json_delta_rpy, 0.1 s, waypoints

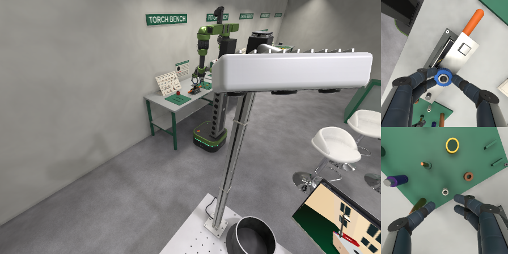R 505 -363 884, 0 0 -100, -88 48 0, 34, tips 0 -26 145, 12 26 146, -12 25 147. L 431 -101 939, -4 -2 -100, 88 47 -4, 26, tips 0 22 144, 12 -21 146, -12 -21 146. Base. Camera -1061 1830 1866, 51 -62 -59, -77 -64 1

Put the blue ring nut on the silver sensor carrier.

{"right": {"position": {"x": -0.2, "y": 0.8, "z": 0.3}, "rotation": {"roll": 0.1, "pitch": 0.2, "yaw": 0.5}, "grip": 0.28, "thumb": {"thumb_x": 0.0, "thumb_y": -0.8, "thumb_z": -0.1}, "index": {"index_x": 0.0, "index_y": 0.0, "index_z": 0.3}, "middle": {"middle_x": 0.0, "middle_y": 0.3, "middle_z": 0.1}}, "left": {"position": {"x": 0.0, "y": 0.4, "z": 0.0}, "rotation": {"roll": 1.0, "pitch": -1.9, "yaw": -29.5}, "grip": 0.09, "thumb": {"thumb_x": 0.0, "thumb_y": -13.2, "thumb_z": -4.1}, "index": {"index_x": 0.0, "index_y": 12.7, "index_z": -4.0}, "middle": {"middle_x": 0.0, "middle_y": 13.8, "middle_z": -4.9}}, "base": {"forward": 0.0, "left": -0.2, "turn_left": 0.0}}
